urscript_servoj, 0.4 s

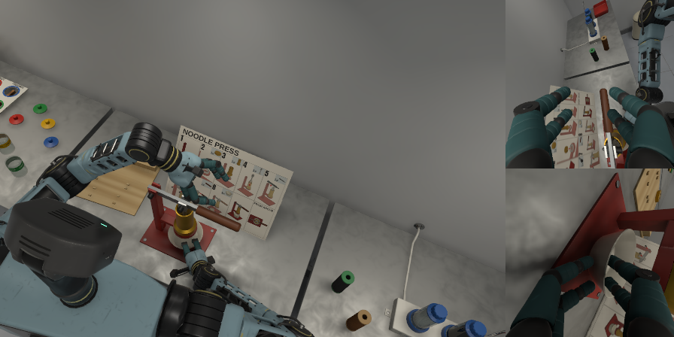R joints 5 60 -63 126 -8 -37 54, 361 -120 35, 60 41 -69, 56 40 72, 16, tips 19 -2 129, 19 30 132, -19 29 133, -19 0 123. L joints 73 -2 -47 101 71 -88 65, 384 -176 455, 9 -72 -68, -90 24 -37, 52, tips 19 34 131, 19 -34 131, -19 -34 131, -19 35 132. Torso joints 790. Base. Camera -96 -274 1281, 57 1 -82, 21 -97 13
servoj([0.0862, 1.0480, -1.0916, 2.1995, -0.1432, -0.6453, 0.9368]) # right
rq_move(219) # right
set_thumb([0.019, -0.002, 0.129]) # right
set_index([0.019, 0.030, 0.132]) # right
set_middle([-0.019, 0.029, 0.133]) # right
set_ring([-0.019, 0.000, 0.123]) # right
servoj([1.2775, -0.0342, -0.8212, 1.7625, 1.2422, -1.5364, 1.1389]) # left
rq_move(135) # left
set_thumb([0.019, 0.034, 0.131]) # left
set_index([0.019, -0.034, 0.131]) # left
set_middle([-0.019, -0.034, 0.131]) # left
set_ring([-0.019, 0.035, 0.132]) # left
set_torso([0.790])
set_base([0.000, 0.000, 0.0000])

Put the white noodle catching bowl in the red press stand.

rq_move(187) # right
set_thumb([0.019, -0.013, 0.131]) # right
set_index([0.019, 0.033, 0.131]) # right
set_middle([-0.019, 0.032, 0.132]) # right
set_ring([-0.019, -0.010, 0.129]) # right
rq_move(134) # left
set_thumb([0.019, 0.035, 0.131]) # left
set_index([0.019, -0.035, 0.131]) # left
set_ring([-0.019, 0.034, 0.132]) # left
set_base([0.000, 0.000, 0.0001])
